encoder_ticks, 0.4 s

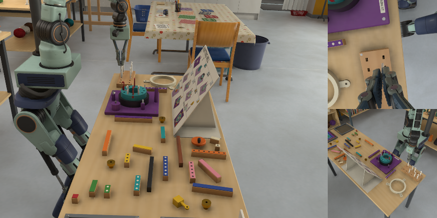R joints -53 11 -16 134 5 36 117, 294 206 137, 1 0 -100, -99 -11 -1, 4. Torso joints 356. Base. Camera 488 -1375 686, 2 89 -46, 100 0 4
1443,2169,1863,3567,2104,2456,3376,4,356,0,0,2048

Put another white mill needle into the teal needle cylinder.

1568,2086,1817,3609,2068,2499,3045,0,356,0,0,2048
